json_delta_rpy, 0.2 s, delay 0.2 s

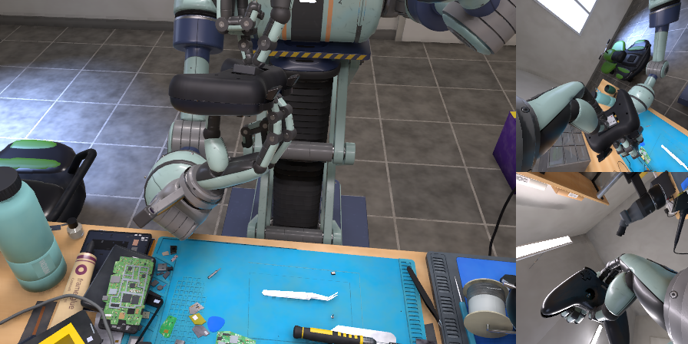R 574 -60 1085, -30 7 95, 26 97 1, 57, tips 15 8 125, 24 81 125, 7 81 125, -10 43 56. L 556 -55 1138, 31 -7 -95, 29 96 3, 0, tips 15 -40 124, 17 -52 126, 7 -43 74, -10 -40 66. Camera 1050 12 1388, -75 -10 -65, -12 99 -1

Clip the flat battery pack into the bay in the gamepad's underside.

{"right": {"grip": 0.44}, "left": {"position": {"x": 2.5, "y": -0.1, "z": -6.7}, "thumb": {"thumb_x": 1.7, "thumb_y": -10.2, "thumb_z": -4.3}, "index": {"index_x": 1.8, "index_y": 10.4, "index_z": -5.0}, "middle": {"middle_x": 0.0, "middle_y": 0.0, "middle_z": -2.5}, "ring": {"ring_x": 0.0, "ring_y": 0.0, "ring_z": -2.4}}}
